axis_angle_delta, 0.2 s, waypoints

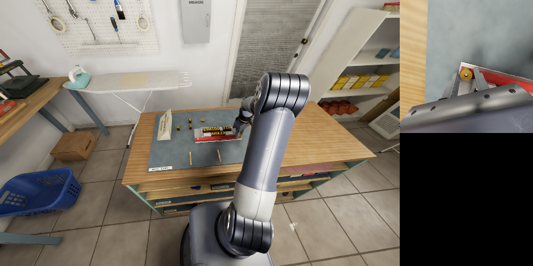R 519 -153 42, 0 0 -100, -52 85 0, 36. Base. Head -6 49. Camera 19 144 655, 66 -7 -75, -11 -99 0

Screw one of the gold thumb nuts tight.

position: 0.0 0.0 0.0; rotation: 0.04 -0.03 -1.00 0.3; gripper: 3.6
base: 0.0 0.0 0.0
